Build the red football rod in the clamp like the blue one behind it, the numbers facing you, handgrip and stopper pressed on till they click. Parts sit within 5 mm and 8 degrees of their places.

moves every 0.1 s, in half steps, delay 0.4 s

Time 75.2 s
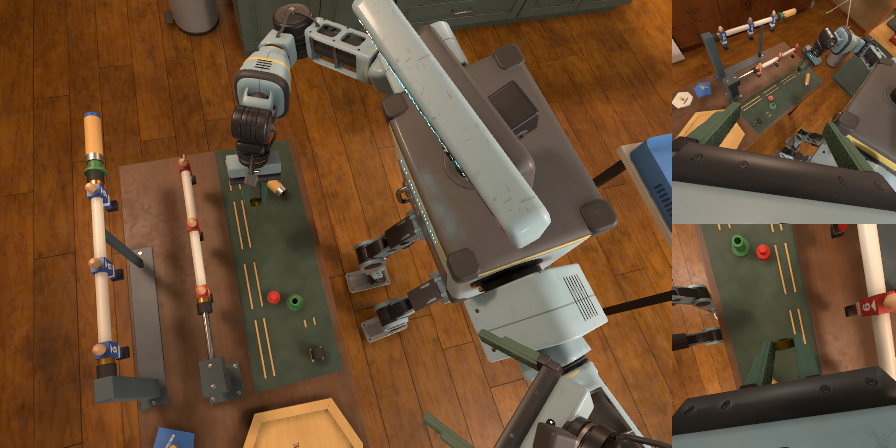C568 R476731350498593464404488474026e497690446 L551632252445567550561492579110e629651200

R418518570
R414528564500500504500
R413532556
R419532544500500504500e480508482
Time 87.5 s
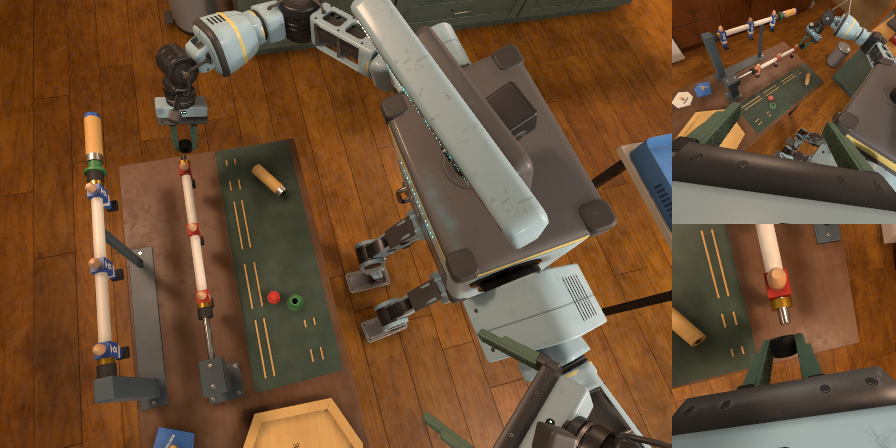C568 R428738387492592462405482474030e498684450 L550632252445567550561492579110e629651200

R502500494
R502500490
R502500490
R502500490
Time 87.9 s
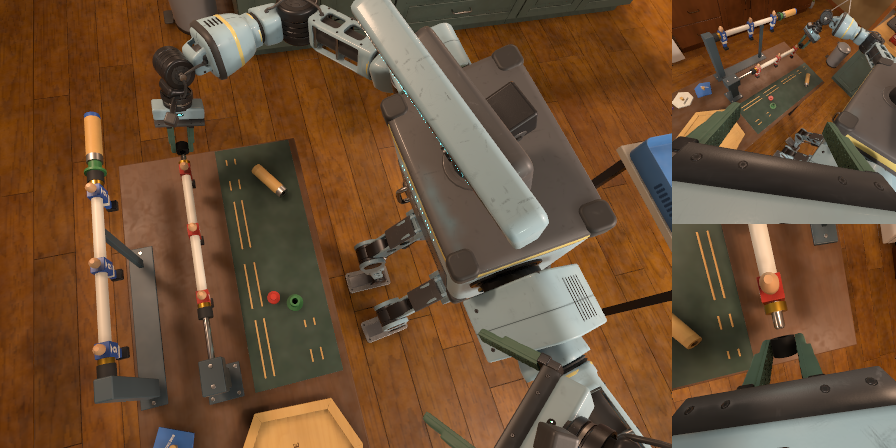C568 R428738386492592463405481474030e497684449 L551632252445567550561492579110e629651200

R502500490
R502500488
R502500488
R504500488
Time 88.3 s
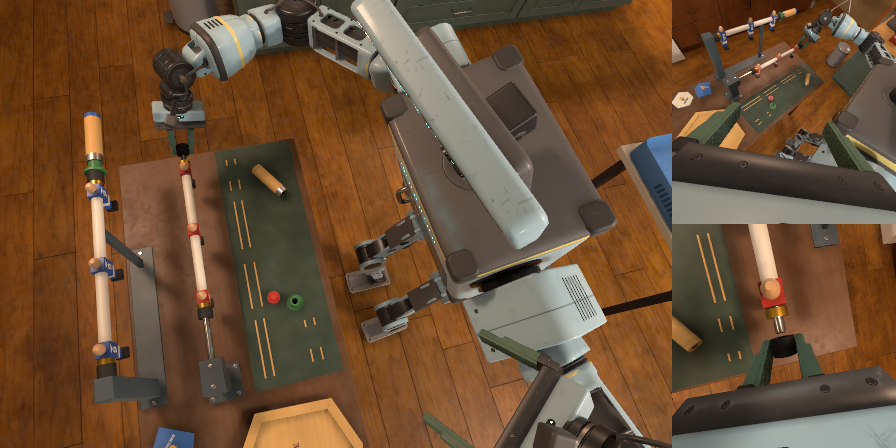C568 R428738385492592463405481474030e497685449 L551632252445567550561492579110e629651200

hold
hold
hold
R504500482
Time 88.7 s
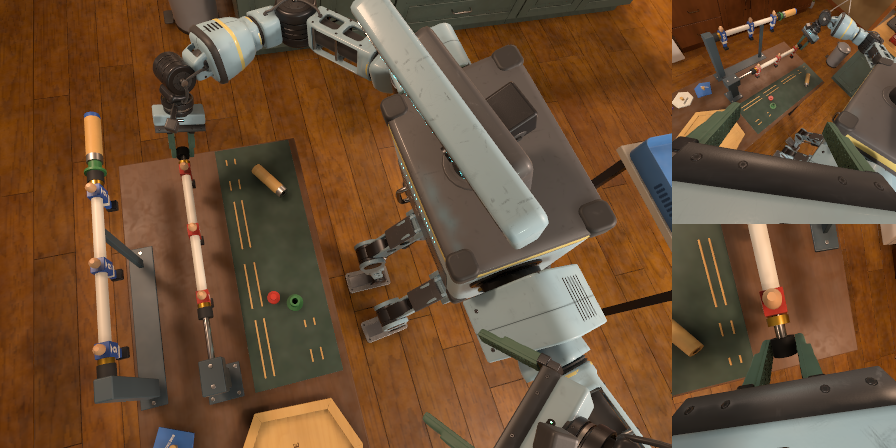C568 R428738382492592463405481474030e496685448 L551632252445567550561492579110e629651200

R509500464
R511500458
R509500464500500500515
R505500478
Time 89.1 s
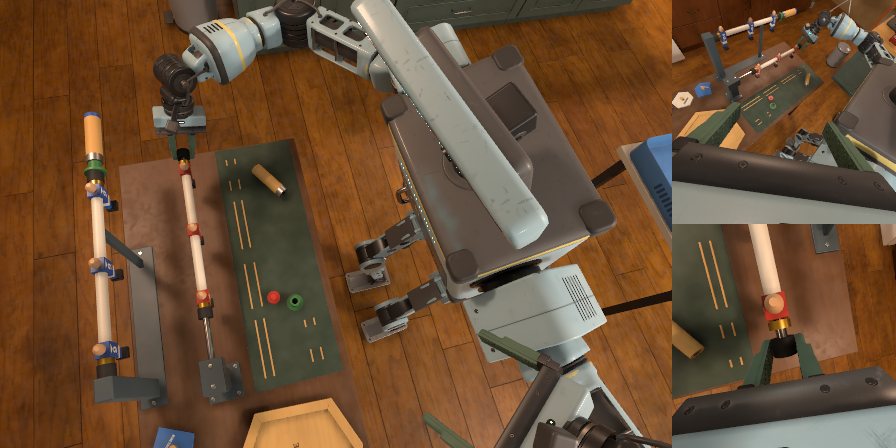C568 R429738382492592463405481474030e496685448 L551632252445567550561492579110e629651200

R502500492
hold
hold
hold
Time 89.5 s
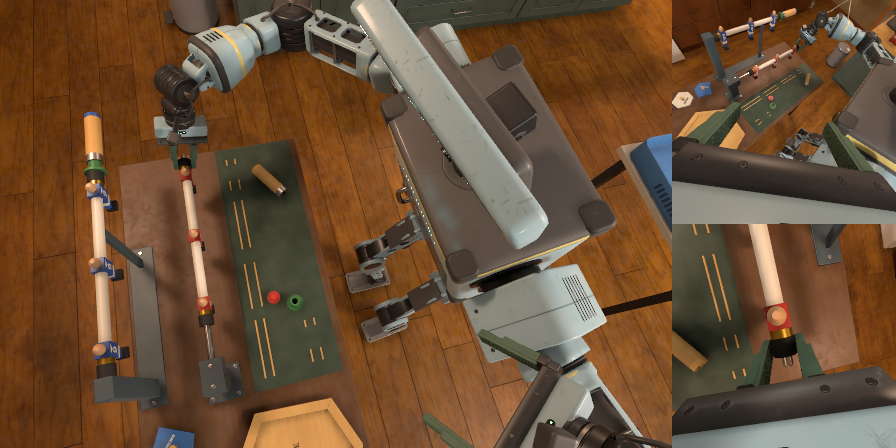C568 R431738375492592463405481474030e494686445 L551632252445567550561492579110e629651200

hold
hold
hold
R502474510
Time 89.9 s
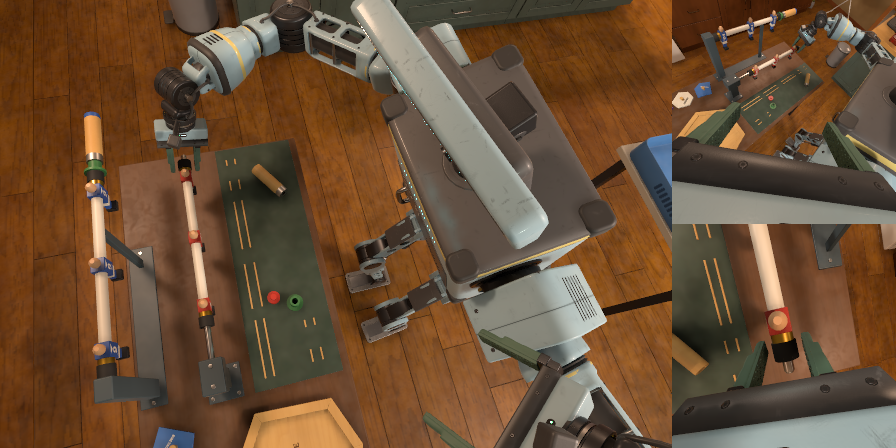C568 R431738373492592463405481474045e494686445 L551632252445567550561492579110e629651200

R510450514500502500496
R528436493500508498500
R547438465500514496500
R557456443500514496500
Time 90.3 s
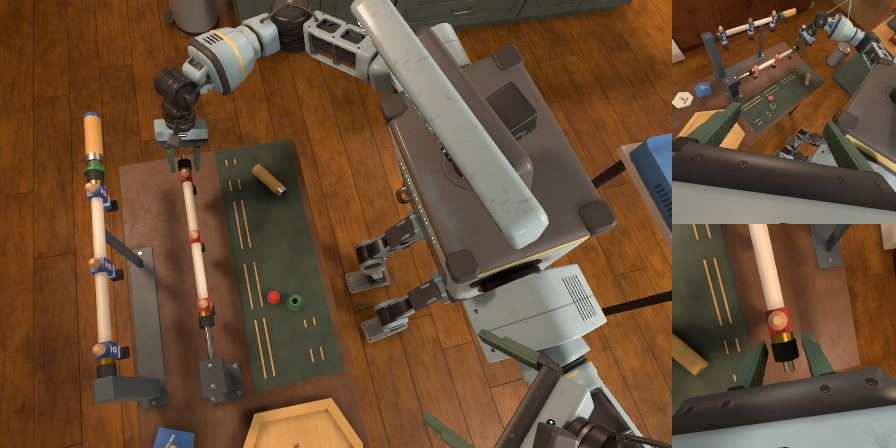C568 R431738373492592463405481474045e494686445 L551632252445567550561492579110e629651200

R564480431498514496500
R568498428498518494500
R568508428498524492500
R570516428498526492500e483506474
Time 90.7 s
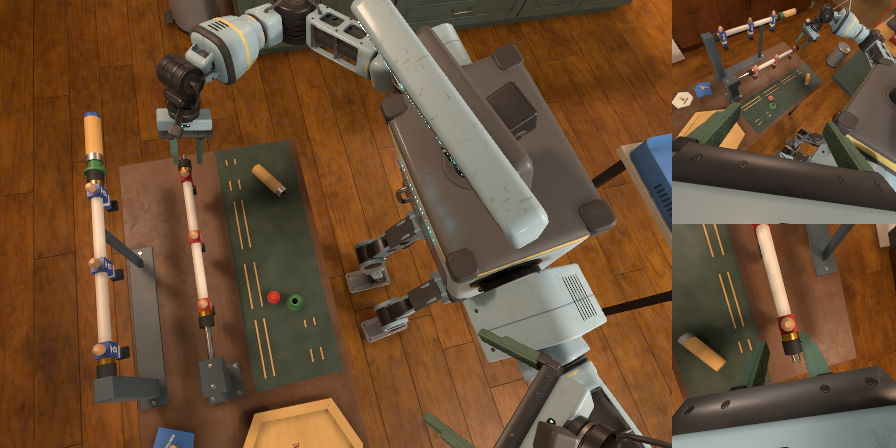C568 R437726371491592463404482480041e495682447 L551632252445567550561492579110e629651200

R570520428498524494500e479506465
R568522428498522494500
R568526428498520494500
R566526430498520494500
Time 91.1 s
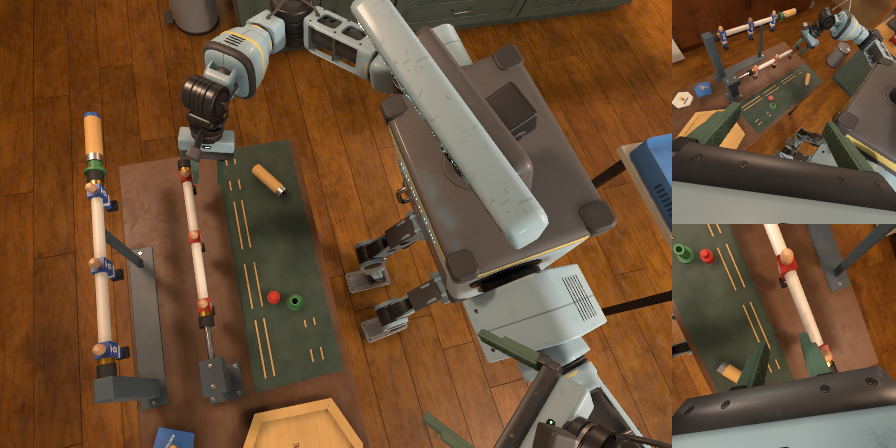C568 R451724356489593464401486494041e493682444 L551632252445567550561492579110e629651200

R568526430498520494500
R566526430498520496500
R568530430498522496500
R566536434498522494500
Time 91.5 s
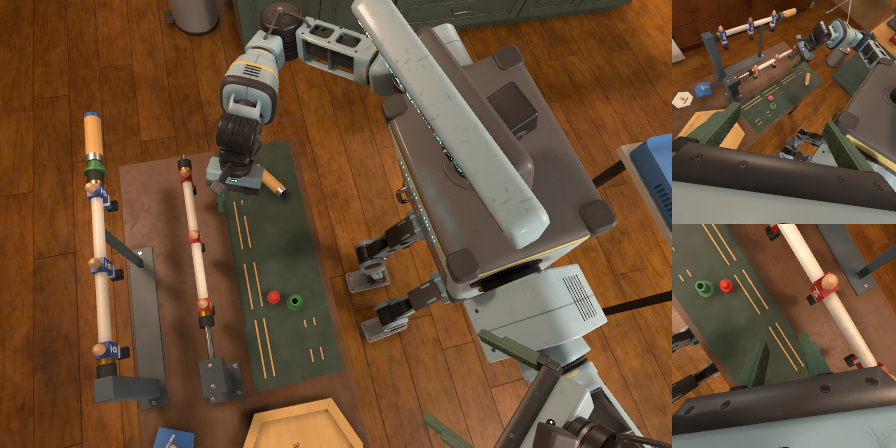C568 R466728340487593465401490511041e488685436 L551632252445567550561492579110e629651200

R564538435498522494500
R561544437498520496500e496538420
R559548437498518496500e504540422
R557552443498518496500e512546428
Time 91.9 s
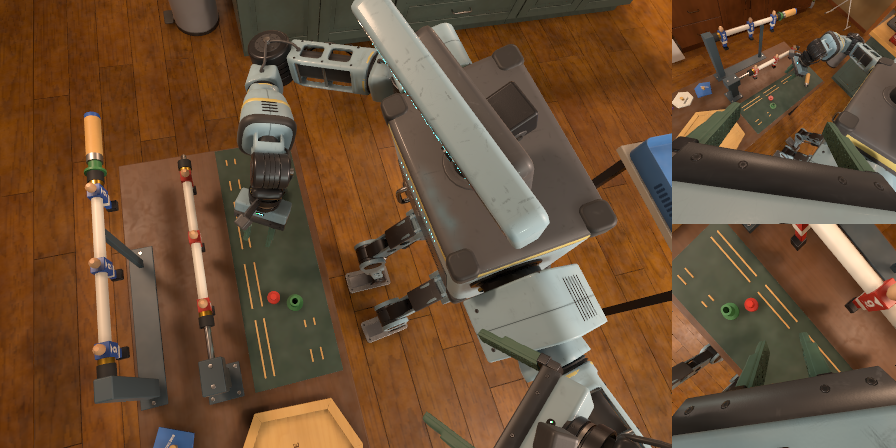C568 R481734325484593466404494526041e483692421 L551632252445567550561492579110e629651200

R553554449498518498500e517546436
R541546461498514498500e517538452
R527532473498510498500e513528468
R512520488
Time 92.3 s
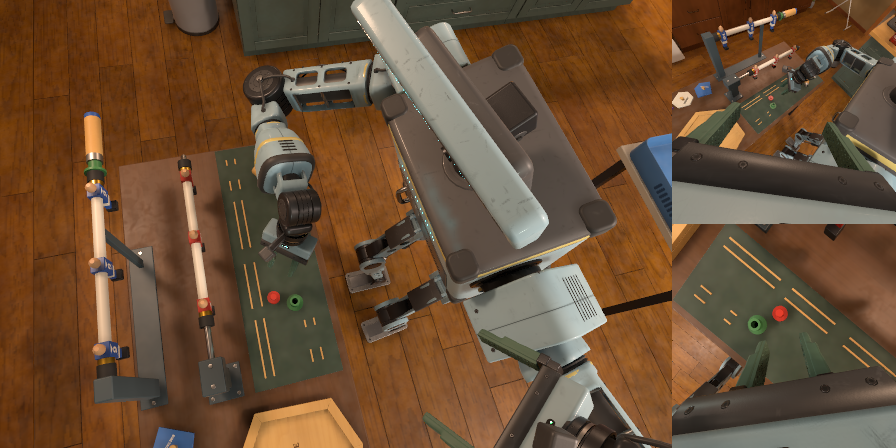C568 R495744311483593467409498541041e482701403 L551632252445567550561492579110e629651200

hold
hold
hold
R496518494
